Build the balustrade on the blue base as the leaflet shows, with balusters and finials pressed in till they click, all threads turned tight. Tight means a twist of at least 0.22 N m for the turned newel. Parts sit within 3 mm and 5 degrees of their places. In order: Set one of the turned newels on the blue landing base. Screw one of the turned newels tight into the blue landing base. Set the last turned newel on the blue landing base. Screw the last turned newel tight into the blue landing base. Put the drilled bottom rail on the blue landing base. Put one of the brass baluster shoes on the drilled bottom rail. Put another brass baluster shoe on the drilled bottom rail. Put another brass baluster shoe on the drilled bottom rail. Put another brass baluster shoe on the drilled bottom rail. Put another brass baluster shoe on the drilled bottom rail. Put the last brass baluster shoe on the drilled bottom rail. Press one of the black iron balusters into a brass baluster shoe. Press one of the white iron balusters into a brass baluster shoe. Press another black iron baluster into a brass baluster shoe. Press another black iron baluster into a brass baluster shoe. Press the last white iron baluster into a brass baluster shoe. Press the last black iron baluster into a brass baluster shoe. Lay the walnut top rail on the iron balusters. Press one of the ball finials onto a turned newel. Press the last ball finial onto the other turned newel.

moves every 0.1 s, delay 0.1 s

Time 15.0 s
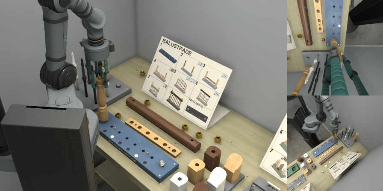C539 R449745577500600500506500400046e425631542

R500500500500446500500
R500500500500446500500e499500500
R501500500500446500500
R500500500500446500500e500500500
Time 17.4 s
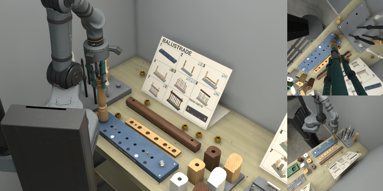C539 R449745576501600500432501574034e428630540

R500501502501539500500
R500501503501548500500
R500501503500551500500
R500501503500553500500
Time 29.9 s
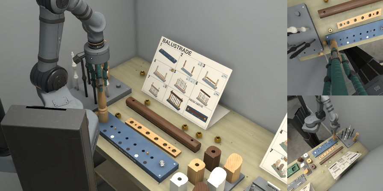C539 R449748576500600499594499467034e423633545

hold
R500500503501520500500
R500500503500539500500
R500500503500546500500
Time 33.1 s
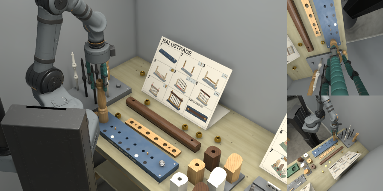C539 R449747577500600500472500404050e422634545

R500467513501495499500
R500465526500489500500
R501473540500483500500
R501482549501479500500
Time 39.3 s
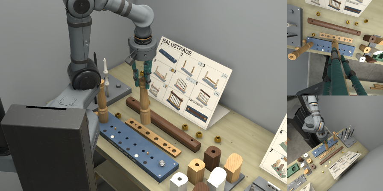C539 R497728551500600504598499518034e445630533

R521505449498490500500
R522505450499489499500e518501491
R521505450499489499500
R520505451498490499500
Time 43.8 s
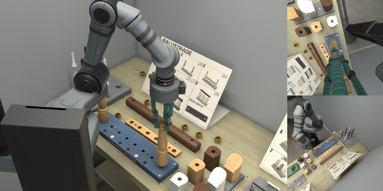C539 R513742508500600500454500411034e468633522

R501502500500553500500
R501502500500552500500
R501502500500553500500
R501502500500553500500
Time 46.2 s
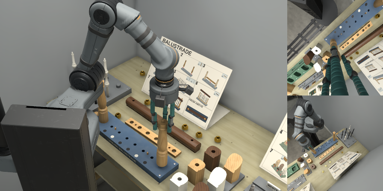C539 R513743508500600500422500563046e468635523

R500500500500446500500
R500500500500447500500
R500500500501447500500
R500500500501446500500
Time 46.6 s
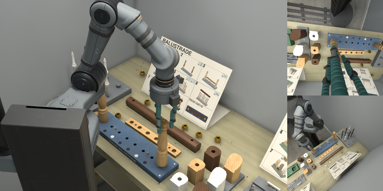C539 R513743508500600500401500486046e468634522

R500500500500446500500
R500500500500447500500
R500500500500446501500
R500500499500447501500
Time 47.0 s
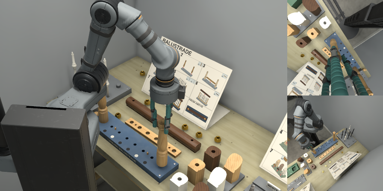C539 R513743508500600499442499419046e469634522

R500500500501446500500
R500500500501447500500
R499500500501446500500
R500500500500446500500
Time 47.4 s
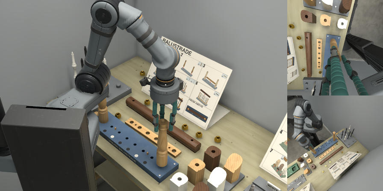C539 R513743508499600499519499402046e469633522

R500500500500446500500
R500500500500447501500
R500500500500447501500
R500500500501446500500
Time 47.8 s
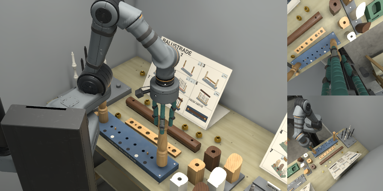C539 R513743508499600498585500447046e469633521

R500500500501446500500
R500500500500446500500
R500500499500446500500
R500500500500449501500
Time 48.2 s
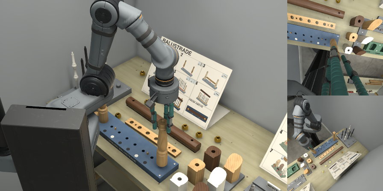C539 R513743508501600498597500525046e469632520

R500500500500456501482
R500500500501471500500
R500500500501487500500
R500500500500496500500
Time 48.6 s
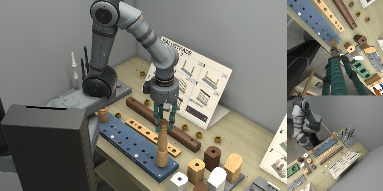C539 R513743508500600499570501572038e469631518

hold
hold
hold
hold
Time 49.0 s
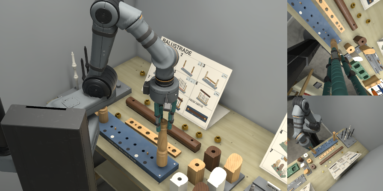C539 R513743508500600499568501573034e469631518

R500500500500520500500
R500500500499539500500
R500500500499548500500
R500500499499550500500
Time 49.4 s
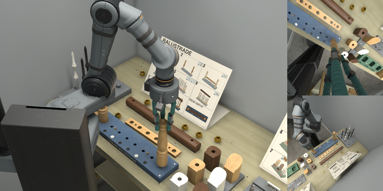C539 R513743508500600499591501542034e469632519

R501500499499551500500
R500500500499551500500
R500500500499551500500
R500500500499552500500
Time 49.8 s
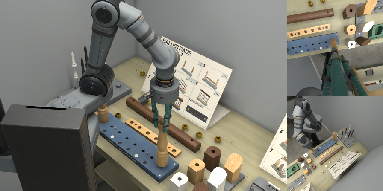C539 R513743508500600499595500468034e470632520

R500500500499552500500
R500501500499551500500
R500501500499551500500
R500501500499551500500
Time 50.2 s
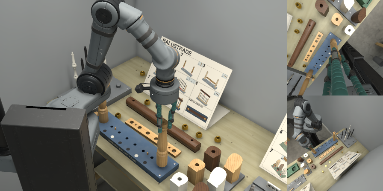C539 R513743508499600499544500410034e470633521

R500501500499551500500
R500501500499551500500
R500501500499552500500
R501501500499551501500
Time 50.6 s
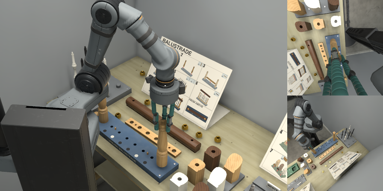C539 R513743508500600500469500405034e470633521

R501501500499551501500
R500501500499551500500
R500501500499552500500
R501501500499551500500
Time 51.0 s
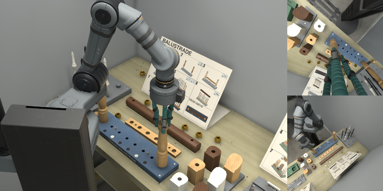C539 R513744508500600500411500454034e469634522

R501501500499552500500
R501501500499551500500
R501501500499551500500
R501501500499551500500
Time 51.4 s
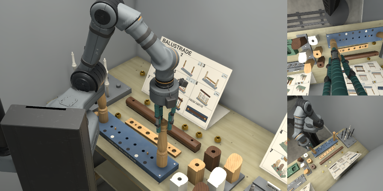C539 R513744508500600500404500529034e469634522

R501501500499552500500
R501501500499552500500
R501501500499551500500
R501501500499551500500
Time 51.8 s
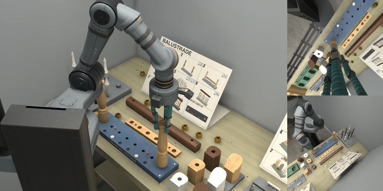C539 R513744508501600500452501588034e468635523

R501501500499552500500
R501501500499548500500
R501501500499533500500
R501501500500514500512
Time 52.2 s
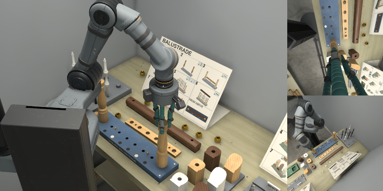C539 R513744508501600499522501598034e468635523

R501501500500497500500
R501501500500482500500
R500500500500465500500
R499499500500453500500
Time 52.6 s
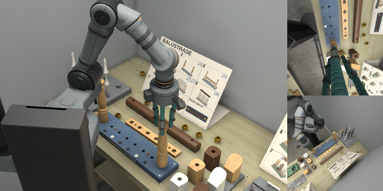C539 R513744508501600499509501600046e468635523

R499500500500448500500
R500500500500446500500
R501500500500446500500
R500500500500447500500
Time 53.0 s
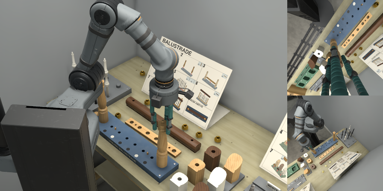C539 R513744508501600499436501577046e469635523

R500500500501446500500
R500500500501446501500
R500500500500446500500
R500500500500446500500
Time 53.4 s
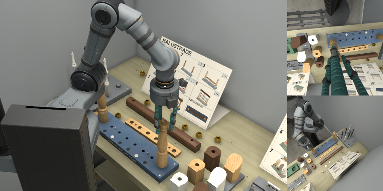C539 R513744508500600500400500506046e470635522

R499500500501446500500
R500500500501447500500
R501500500500446500500
R500500500500447500500
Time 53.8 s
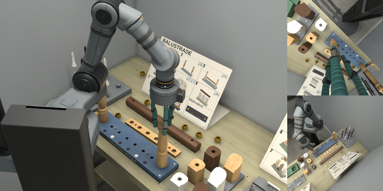C539 R513744508500600500427500432046e470634522

R499500500500446501500
R499500500500446501500
R500500500501446500500
R500500500501447500500
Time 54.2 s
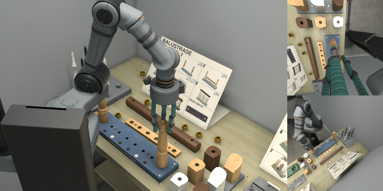C539 R513744508499600499500499400046e470634522

R500500499500446501500
R501500500500446500500
R500500500501446500500
R500500500501447501500
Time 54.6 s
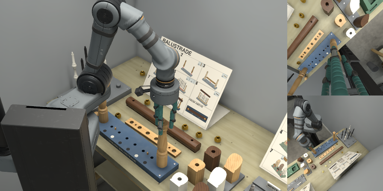C539 R513744508500600499572499431046e470633521

R500500499500446501500
R500500500500446500500
R500500500501446500500
R500500500501447500500
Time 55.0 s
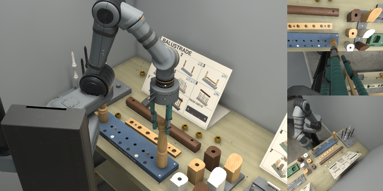C539 R513744508500600498600500506046e470632520

R500500500500450500500
R500500500500456500482e499500501
R500500500500471500500
R499500500500487500500
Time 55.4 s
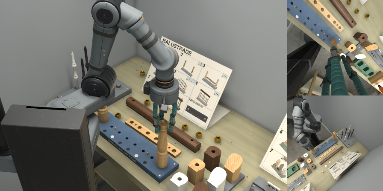C539 R513744508501600498573501568041e470632519

hold
hold
R501500500500519500500
R501500500500539500500
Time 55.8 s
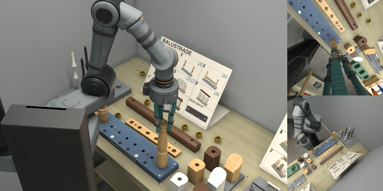C539 R513744508501600498571501570034e470632519

R500501500500548500500
R500501500500551500500
R500501500500552500500
R500501499500551500500
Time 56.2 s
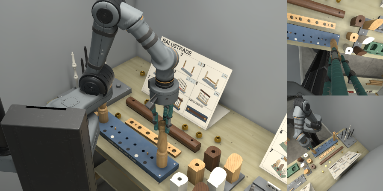C539 R513744508500600499600500505034e470632520

R500501500499551500500
R500501500499551500500
R500501500499552500500
R500501500499551500500
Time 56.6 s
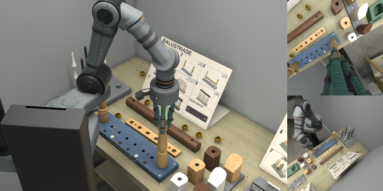C539 R513745508499600499575500434034e471633521

R500501500499551500500
R500501500499552500500
R500501500499552500500
R500501500499552500500
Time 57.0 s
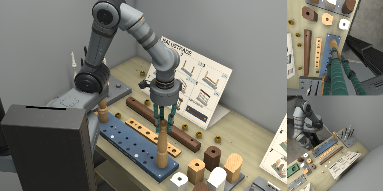C539 R513745508499600500507500400034e471634521

R500501500499551500500
R500501500499551500500
R500501500499551500500
R501501500499552500500
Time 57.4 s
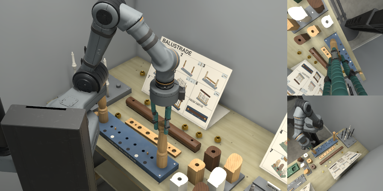C539 R513745508500600500435500424034e470634522

R501501500499552500500
R501501500499551500500
R501501500499551500500
R501501500499551500500
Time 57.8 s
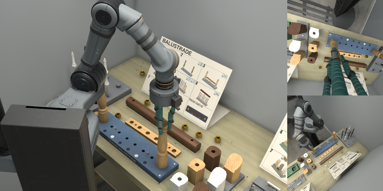C539 R513745508500600500400500500034e470635522

R501501500500552500500
R501501500499552500500
R501501500499551500500
R501501500500552500500
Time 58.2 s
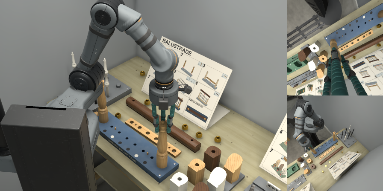C539 R513745508501600500423501563034e469635522

R501501500500551500500
R501501500500551500500
R501501500499552500500
R501501500499548500500
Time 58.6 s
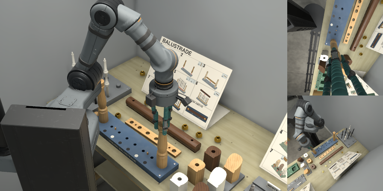C539 R513745508501600499489501599034e469636523

R501501500500533500500
R501501500500515500512
R501501500500496500500
R501501500500482500500
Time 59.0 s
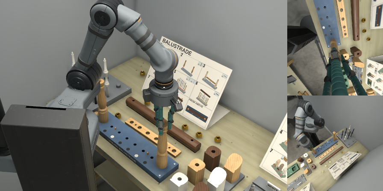C539 R513746508501600499528501596035e469636523

R500500500500468501500
R499500500500457500500
R500500500501452500500
R500500500501451500500
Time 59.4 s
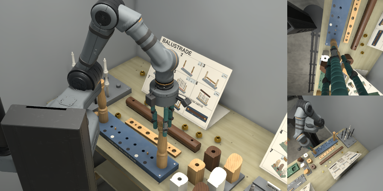C539 R513746508501600499475501597046e469636523

R500500500500451500500
R500500500500451500500
R500500500500451500500
R500500500501451500500
